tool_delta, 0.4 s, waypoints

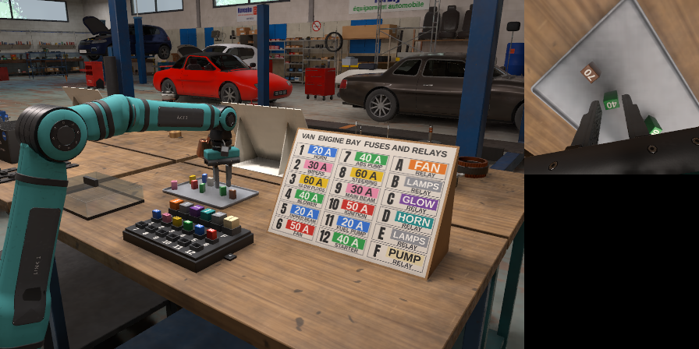R -136 437 1375, 0 100 0, -90 0 -43, 30. Base. Camera 483, 0 28 96, 100 1 0

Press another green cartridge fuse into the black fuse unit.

R500500514500500501500 B500500500
